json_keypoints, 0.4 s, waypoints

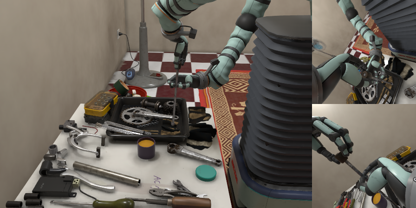R 488 75 583, 37 93 0, 93 -37 0, 0, tips 15 30 90, 16 45 92, 6 38 53. L 477 67 661, 6 2 -100, 34 94 4, 29, tips 13 -18 105, 18 -60 105, 4 -61 105. Camera 483 937 969, 7 -88 -46, -100 -8 0
{"right": {"points": [443.6, -36.3, 583.3, 479.2, 78.8, 583.2, 497.7, 71.3, 583.3], "thumb": [14.7, 29.9, 89.9], "index": [15.8, 44.6, 91.7], "middle": [5.7, 38.1, 52.6]}, "left": {"points": [469.9, 63.9, 781.1, 484.9, 89.7, 662.3, 468.4, 43.5, 660.3], "thumb": [12.8, -18.5, 104.8], "index": [17.5, -59.8, 105.4], "middle": [3.9, -60.6, 105.2]}}

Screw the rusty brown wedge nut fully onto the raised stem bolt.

{"right": {"points": [443.7, -36.3, 583.5, 479.2, 78.8, 583.4, 497.8, 71.3, 583.4], "thumb": [16.7, 38.7, 85.9], "index": [16.9, 37.3, 87.4], "middle": [5.7, 38.1, 52.5]}, "left": {"points": [469.9, 64.1, 780.5, 484.3, 88.5, 661.7, 468.7, 45.0, 659.8], "thumb": [12.8, -21.1, 104.5], "index": [17.6, -57.4, 105.4], "middle": [3.9, -57.7, 105.3]}}
